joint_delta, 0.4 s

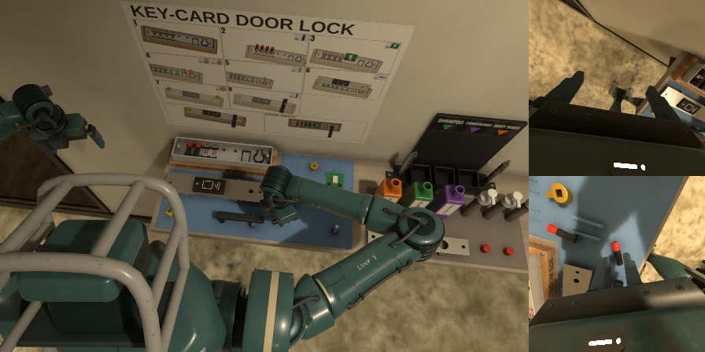R joints 90 56 -102 130 -101 84 -46, 348 -213 50, 4 -8 -100, -86 -50 0, 24. L joints 111 68 -105 112 -85 89 -122, 427 324 161, 9 2 -100, 25 -97 0, 110. Torso joints 369. Base. Camera -27 -214 1034, 44 5 -90, 12 -99 0

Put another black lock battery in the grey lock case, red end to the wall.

R475492485494465486509500 B500500500
